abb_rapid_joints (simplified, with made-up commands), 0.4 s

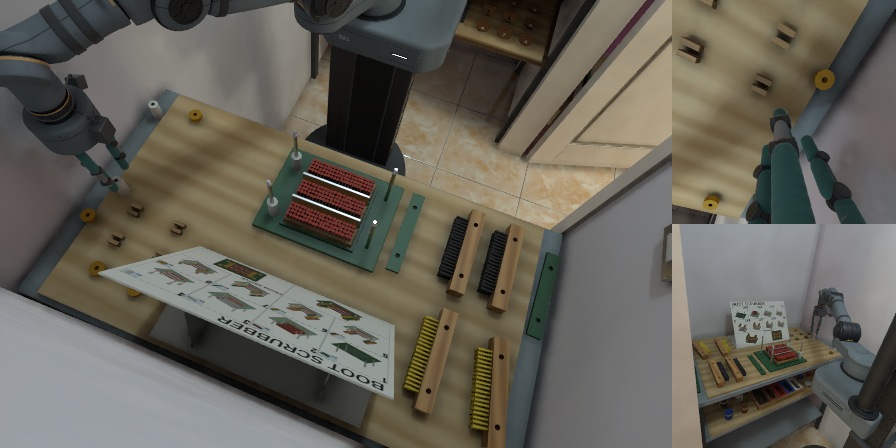R joints 24 9 63 39 -29 94 -130, 627 -338 82, -1 0 -100, 94 -35 -1, 44. Torso joints 757. Base. Camera 887 205 838, -40 -11 -91, -37 93 5
MoveAbsJ [23.6,9.2,63.3,38.7,-28.7,93.9,-130.3], v10, fine, tool0;
g_MoveTo 43.7;
Set_torso [756.8];
Set_base [0.0,0.0,0.0];

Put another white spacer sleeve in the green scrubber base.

MoveAbsJ [22.2,10.9,65.5,41.3,-26.1,87.5,-128.0], v100, fine, tool0;
Set_base [0.0,-0.1,0.0];
